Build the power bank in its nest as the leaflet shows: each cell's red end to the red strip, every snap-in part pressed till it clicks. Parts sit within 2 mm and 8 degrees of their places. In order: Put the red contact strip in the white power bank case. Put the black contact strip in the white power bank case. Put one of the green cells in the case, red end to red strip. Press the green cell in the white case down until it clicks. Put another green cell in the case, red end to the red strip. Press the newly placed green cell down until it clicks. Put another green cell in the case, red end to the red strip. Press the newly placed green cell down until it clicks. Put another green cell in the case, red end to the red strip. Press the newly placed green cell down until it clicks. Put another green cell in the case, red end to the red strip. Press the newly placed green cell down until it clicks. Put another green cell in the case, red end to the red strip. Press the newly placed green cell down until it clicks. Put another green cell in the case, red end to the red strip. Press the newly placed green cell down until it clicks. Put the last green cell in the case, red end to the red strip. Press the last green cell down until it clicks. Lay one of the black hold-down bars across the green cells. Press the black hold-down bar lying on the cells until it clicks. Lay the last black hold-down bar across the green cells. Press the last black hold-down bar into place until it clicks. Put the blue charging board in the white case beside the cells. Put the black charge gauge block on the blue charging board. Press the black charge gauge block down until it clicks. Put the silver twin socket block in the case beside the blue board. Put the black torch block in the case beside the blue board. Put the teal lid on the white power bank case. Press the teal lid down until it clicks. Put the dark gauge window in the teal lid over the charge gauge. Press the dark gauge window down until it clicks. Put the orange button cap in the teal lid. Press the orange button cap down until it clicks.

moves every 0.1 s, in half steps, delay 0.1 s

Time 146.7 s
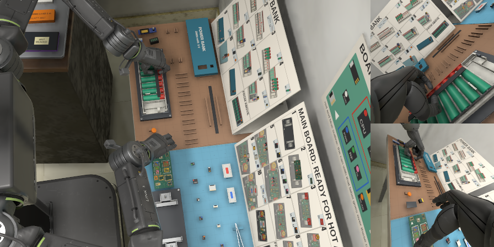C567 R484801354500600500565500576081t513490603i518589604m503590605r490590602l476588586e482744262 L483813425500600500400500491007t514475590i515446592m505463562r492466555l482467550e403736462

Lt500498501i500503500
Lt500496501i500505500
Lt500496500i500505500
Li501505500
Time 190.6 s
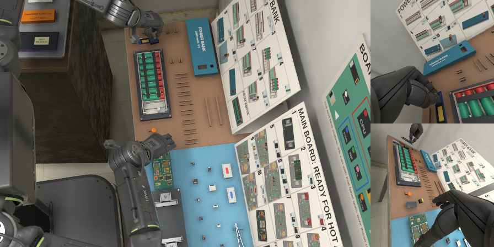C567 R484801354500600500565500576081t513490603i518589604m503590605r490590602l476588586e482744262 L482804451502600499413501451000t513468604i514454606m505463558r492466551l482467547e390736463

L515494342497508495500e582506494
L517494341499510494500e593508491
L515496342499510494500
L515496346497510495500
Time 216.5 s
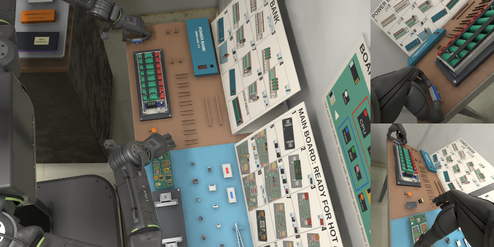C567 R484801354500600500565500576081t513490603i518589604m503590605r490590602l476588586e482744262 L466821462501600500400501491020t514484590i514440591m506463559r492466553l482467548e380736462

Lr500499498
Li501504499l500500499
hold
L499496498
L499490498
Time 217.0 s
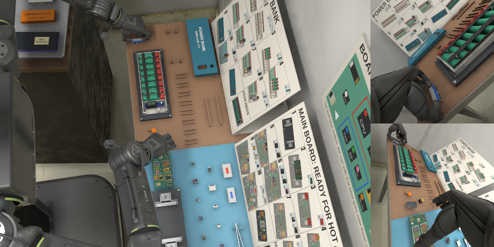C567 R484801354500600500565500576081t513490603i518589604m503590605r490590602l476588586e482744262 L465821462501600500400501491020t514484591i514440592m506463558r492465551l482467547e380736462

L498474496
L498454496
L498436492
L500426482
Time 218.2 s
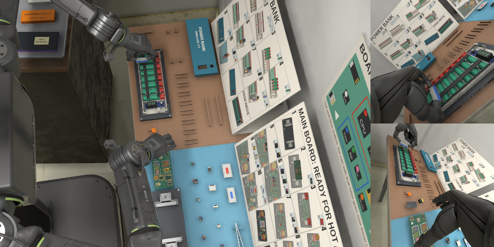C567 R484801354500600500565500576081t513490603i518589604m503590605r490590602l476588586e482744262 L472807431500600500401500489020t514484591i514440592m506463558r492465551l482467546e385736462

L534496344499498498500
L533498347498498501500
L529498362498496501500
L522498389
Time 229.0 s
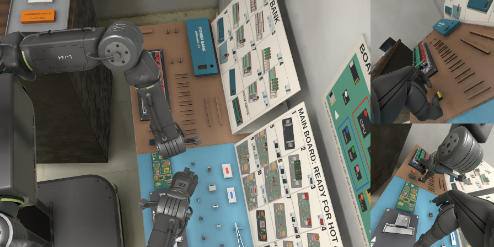C567 R501802326500600501528499596081t513490603i518589604m503590605r490590602l476588586e471733238 L492818374500600500527500404014t514479590i514442592m506463562r492466555l482467550e467718388

hold
hold
hold
Lt500498500i500503500
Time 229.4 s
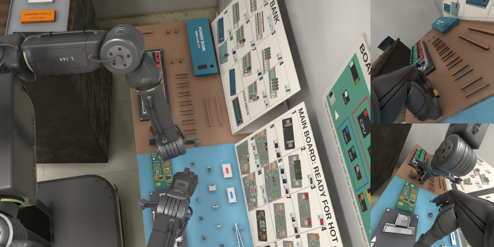C567 R501802326500600501528499596081t513490603i518589604m503590605r490590602l476588586e471733238 L492821373500600500527500404014t514479590i514442592m506463562r492466555l482467550e468720388

Lt500495500i500505500
hold
Li501505500
Li501505500
Lt501499500i501505500
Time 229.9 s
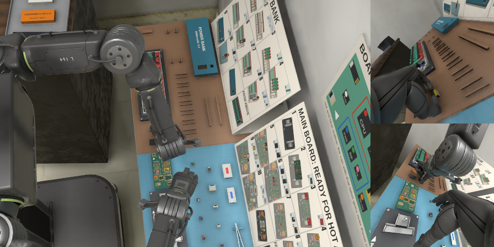C567 R501802326500600501528499596081t513490603i518589604m503590605r490590602l476588586e471733238 L492821373500600500527500404007t514475590i515447592m506463562r492466555l482467550e468720388

Lt500498500i500505500
Lt500497500i500505500
Lt500500499i500501499
Lt501498499i501502498m500500498r500500499l501500499
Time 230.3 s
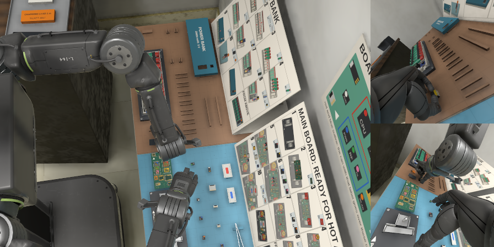C567 R501802326500600501528499596081t513490603i518589604m503590605r490590602l476588586e471733238 L492821373500600500527500404004t514474591i515452593m506463562r492466555l482467550e468720388

Lm500500497r500500498l501499498
Lt500496499i500504499l501500498
Lm500500497r500500498l500500498
Lr499500498l500500498
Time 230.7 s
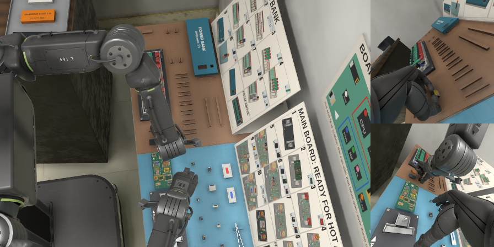C567 R501802326500600501528499596081t513490603i518589604m503590605r490590602l476588586e471733238 L492821373500600500527500404004t514474591i515452592m506463559r492466553l483467548e468720388

hold
hold
L498492501
L496482502
L497464504500504500500e495480518
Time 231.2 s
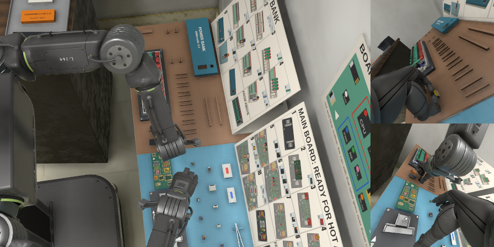C567 R501802326500600501528499596081t513490603i518589604m503590605r490590602l476588586e471733238 L492821373500600500527500404004t514474591i515452592m506463558r491466552l482467546e468720388

L496446506500510500500
L495432513500528500500
L493430523500548500500
L491446533500570500500
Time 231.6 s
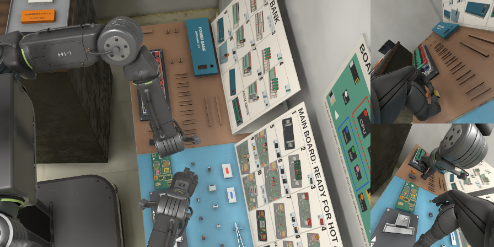C567 R501802326500600501528499596081t513490603i518589604m503590605r490590602l476588586e471733238 L492813374500600500522500402004t514474591i515452593m506463558r491466552l482467546e467715391

L489470543501586502500e477460564
L488488545501596502500e478490593
L489496547500600500500e474506612
L489498547500602500500e467500607
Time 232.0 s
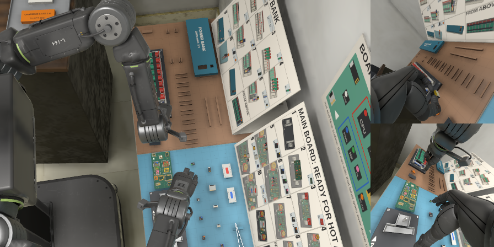C567 R501802326500600501528499596081t513490603i518589604m503590605r490590602l476588586e471733238 L491807380500600500480500402004t514474591i515452593m506463558r491466552l482467546e463707400

L488498545499602498500e456508616
L488498544499602498500e439526638
L487498542499602498500e420546658
L488498544499598498500e401558660
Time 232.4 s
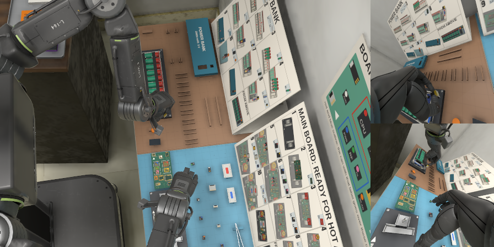C567 R501802326500600501528499596081t513490603i518589604m503590605r490590602l476588586e471733238 L490807388499600500430500428004t514474591i515452592m506463557r491466552l482467546e457708419

L489500543499592498500e395562641
L491512537501574497500e410560608
L493524528501552497500e433560574
L496536515499530498500e460562546
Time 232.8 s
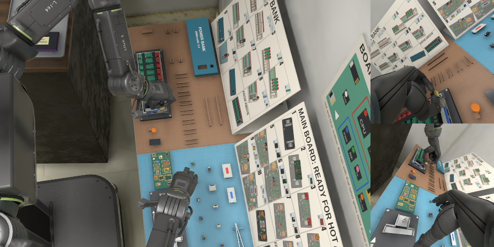C567 R501802326500600501528499596081t513490603i518589604m503590605r490590602l476588586e471733238 L489807394499600500404499472004t514474591i515452592m506463557r491466552l482467546e442716442

L499540507e479562526
L499532503e491546513
hold
hold
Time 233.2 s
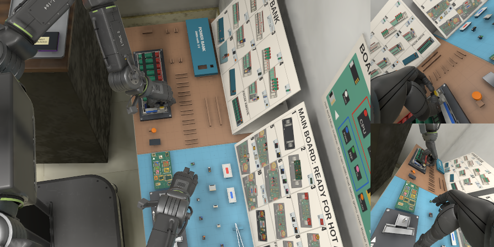C567 R501802326500600501528499596081t513490603i518589604m503590605r490590602l476588586e471733238 L489813396500600500401500484004t514474591i515452593m506463557r491466552l482467546e437725448

hold
hold
hold
hold
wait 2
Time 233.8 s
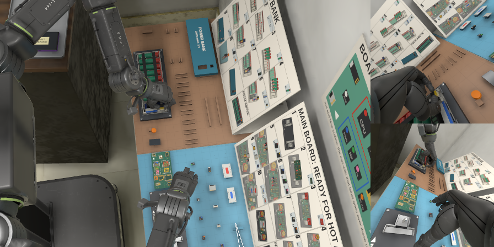C567 R501802326500600501528499596081t513490603i518589604m503590605r490590602l476588586e472732238 L489814396500600500401500484004t514474591i515452593m506463557r491466552l482467546e437727448

L499498498
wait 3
L499498498496496491500e487522511
L498498496494492483500e479540517
L496500497493490481500
Re503502501 L497500499493492486500e478540515
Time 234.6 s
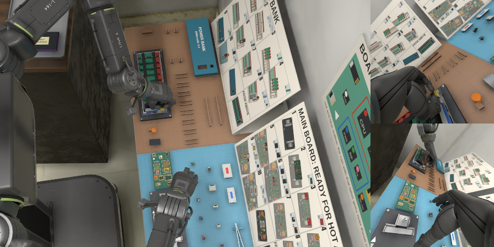C567 R501802326500600501528499596081t513490603i518589604m503590605r490590602l476588586e471733238 L489814395505600498402504482004t514474591i515452593m506463557r491466552l482467546e436729449

L497506499
L498510501e489528505
Le495518503
hold
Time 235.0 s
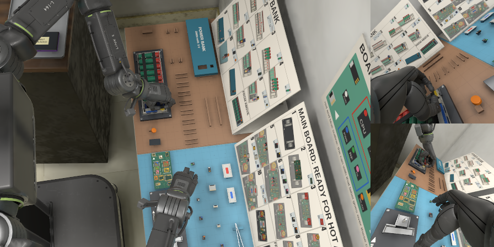C567 R501802326500600501528499596081t513490603i518589604m503590605r490590602l476588586e471733238 L489815395509599496403508479004t514474591i515452593m506463557r491466552l482467546e433734451

hold
hold
hold
L499502498499498503500
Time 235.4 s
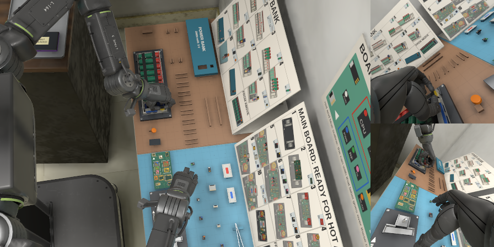C567 R501802326500600501528499596081t513490603i518589604m503590605r490590602l476588586e471733238 L489815395510599495403509479004t514474591i515452593m506463557r491466552l482467546e432736451

L499504498498498505500e500508500
L499506498497496508500e498514501
L500506500497496508500
L500504500
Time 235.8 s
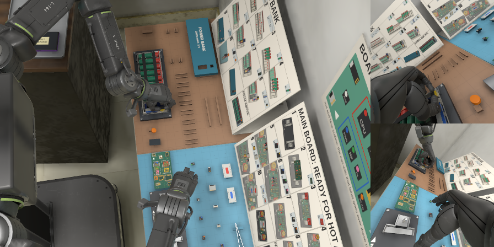C567 R501802326500600501528499596081t513490603i518589604m503590605r490590602l476588586e471733238 L489816395507600495403505478004t514474591i515452593m506463557r491466552l482467546e432737451

L498504501
hold
Lt501497499i501503498r500499499
Lt500499500i500501500r500499500
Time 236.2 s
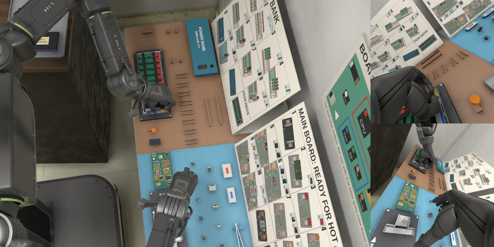C567 R501802326500600501528499596081t513490603i518589604m503590605r490590602l476588586e471733238 L489817395505600494403503477004t514474591i515452593m506463557r491466552l482467546e432737451

Lt500501500i500499500r500500501
Lt500502500r500501500
Lt500503500i500497500
Lt500504500
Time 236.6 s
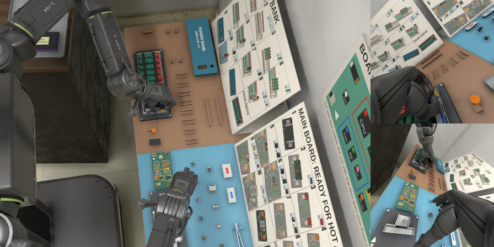C567 R501802326500600501528499596081t513490603i518589604m503590605r490590602l476588586e471733238 L489817395505600494403503477005t514475590i515452592m506463557r492466552l482467546e432738451

Lt500506501i499492500m500500501r500500501l500500501
Li499491500m500500503r500500502
Li499492499m500500504l500500502
Li499497499r500500502l500500502
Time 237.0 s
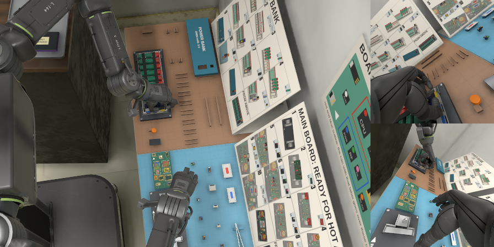C567 R501802326500600501528499596081t513490603i518589604m503590605r490590602l476588586e471733238 L489817395505600494403503477013t514480590i515444592m506463559r492467553l482467547e432738451

Li500501500
Lt500501500m500500501r500500502l500500501
Li500502500l500500501
hold
Li500501500l501500501
hold
Lt500500501
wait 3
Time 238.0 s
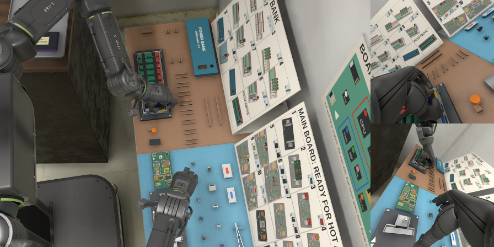C567 R501802326500600501528499596081t513490603i518589604m503590605r490590602l476588586e471733238 L489817395505600494403503477013t514480590i514445592m506463562r492467555l482467550e432737451

hold
L499496498t500500501
L499492498
hold
L498494501t500499500
Lt500498499
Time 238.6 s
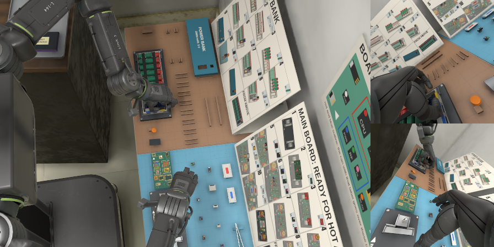C567 R501802326500600501528499596081t513490603i518589604m503590605r490590602l476588586e471733238 L489816395505600494403504477013t514479591i514445592m506463562r492467555l482467550e432737451

Lt500497499
L497498499
hold
L497494499
L497478499
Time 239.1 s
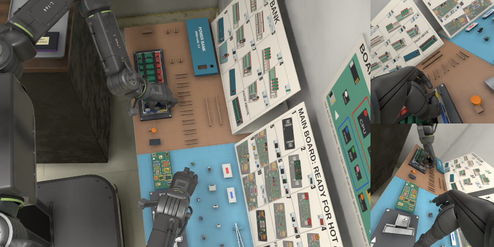C567 R501802326500600501528499596081t513490603i518589604m503590605r490590602l476588586e471733238 L489816395505600494403504477010t514477590i514445592m506463562r492467555l482467550e432737452

L497458499
L499440498
L500434500
L499448498
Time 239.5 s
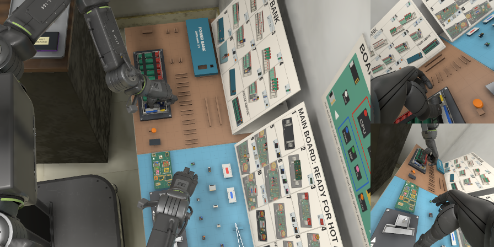C567 R501802326500600501528499596081t513490603i518589604m503590605r490590602l476588586e471733238 L489809395505600494403504477010t514477590i514445592m506463562r492467555l482467550e430735452

hold
L497486499
hold
hold
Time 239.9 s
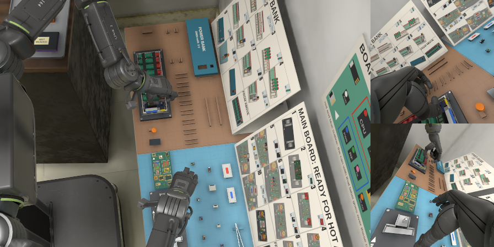C567 R501802326500600501528499596081t513490603i518589604m503590605r490590602l476588586e471733238 L489804395505600494403503477010t514477590i514445592m506463562r492467555l482467550e429732453

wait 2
Lt501502503i500496505m499500504
Lt501511511i500486512m499497519
Lt500524514i502475513m498478537
Lt500528510i503474507m500456538
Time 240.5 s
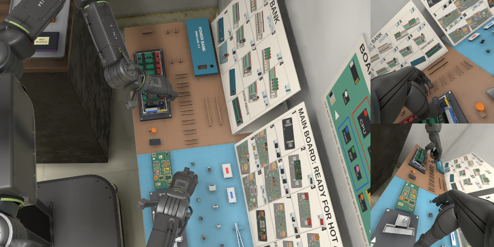C567 R501802326500600501528499596081t513490603i518589604m503590605r490590602l476588586e471733238 L489804395505600494403503477015t515479594i514439598m505464568r492467555l482467550e429732453

Lt499523503i505481501m499452524
Lt498512499i504491499m502468506
Lt498506498m501484499
Lm501494499
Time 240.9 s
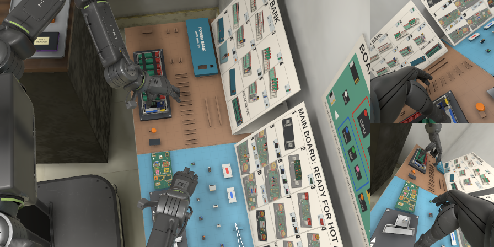C567 R501802326500600501528499596081t513490603i518589604m503590605r490590602l476588586e471733238 L489804395505600494403503477081t514508604i519412604m504416606r492467555l482467550e429732453

L501500502
L506500513501502502500
L513500532
L528500562503502501500
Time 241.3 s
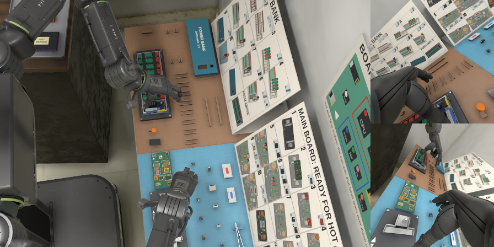C567 R501802326500600501528499596081t513490603i518589604m503590605r490590602l476588586e471733238 L489804396505600494403503477081t513511603i520411604m505411605r492467555l482467550e428732453

L542500593503504501500
L553500615504504503500
L559500627504506503500
L560500631505506502500
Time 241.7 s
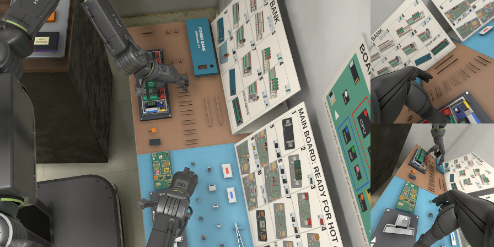C567 R501802326500600501528499596081t513490603i518589604m503590605r490590602l476588586e471733238 L495805408503600495402502479081t512511603i520411604m505411605r492467555l482467550e423731456

L562500634505506502500
L564500634505506502500
L564500634e513508496
L564498634504504500500
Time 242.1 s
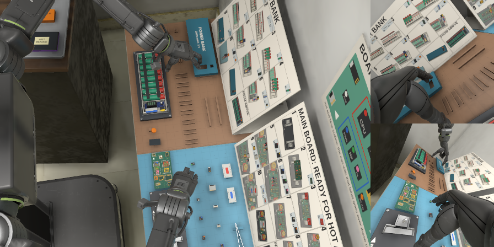C567 R501802326500600501528499596081t513490603i518589604m503590605r490590602l476588586e471733238 L506805429501600497402500483081t512511603i520411604m505411605r492467555l482467550e420730457

L559500629504506500500
L552508613504506500500
L543516590504504500500
L528526558
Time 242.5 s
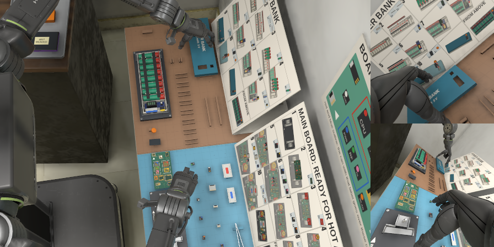C567 R501802326500600501528499596081t513490603i518589604m503590605r490590602l476588586e471733238 L516806449499600499401499486081t512511603i520411604m505411605r492467555l482467550e424732456

L515534531
L503528512
hold
hold
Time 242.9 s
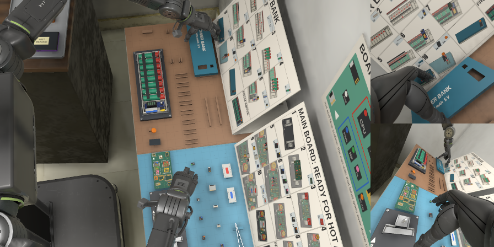C567 R501802326500600501528499596081t513490603i518589604m503590605r490590602l476588586e471733238 L520810457499600500401499487081t512511603i520411604m505411605r492467555l482467550e428735454

hold
hold
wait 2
L498498496
L497496495
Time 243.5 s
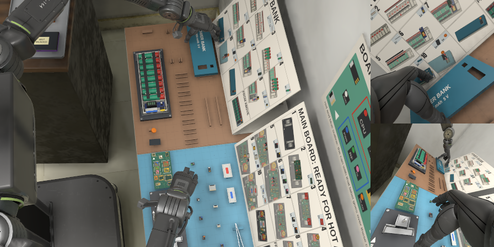C567 R501802326500600501528499596081t513490603i518589604m503590605r490590602l476588586e471733238 L520811457500600500401500486081t512511603i520411604m505411605r492467555l482467550e429735453

hold
hold
hold
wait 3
L497498490
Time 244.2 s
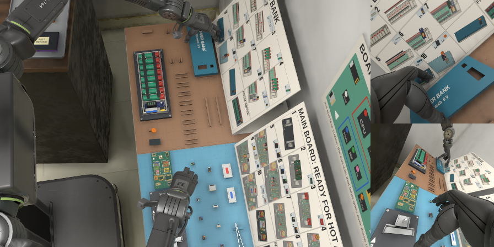C567 R501802326500600501528499596081t513490603i518589604m503590605r490590602l476588586e471733238 L520811457500600500401500487081t512511603i520411604m505411605r492467555l482467550e429735453

L499500483
L499506483
L499516489
L497528495
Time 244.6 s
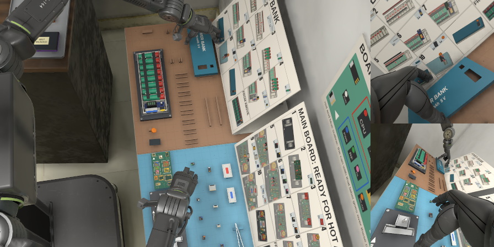C567 R501802326500600501528499596081t513490603i518589604m503590605r490590602l476588586e471733238 L520812455500600500401500486081t512511603i520411604m505411605r492467555l482467550e429735453

L499534498
L497530499
L498520496
hold
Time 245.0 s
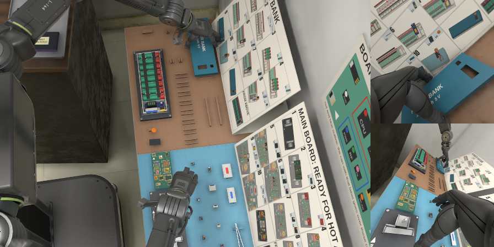C567 R501802326500600501528499596081t513490603i518589604m503590605r490590602l476588586e471733238 L520817455499600500401499486081t512511603i520412605m505411605r492467555l482467550e430738452

hold
L499502498i501499499
Lt500492501i501502500m500503500
L499500498500500500500t500489501i501505500m500505500
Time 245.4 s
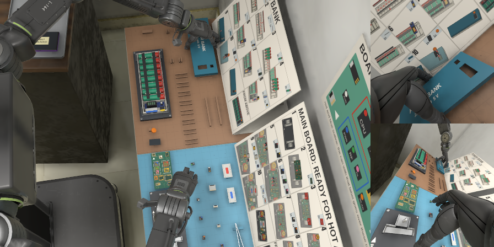C567 R501802326500600501528499596081t513490603i518589604m503590605r490590602l476588586e471733238 L520818455500600500401500486081t512511603i520413605m505412605r492467555l482467550e431738452

L497500499t500490501i500504500m500505500
Lt500497501i500497499m500506500
Lm500506500
Lm500505500
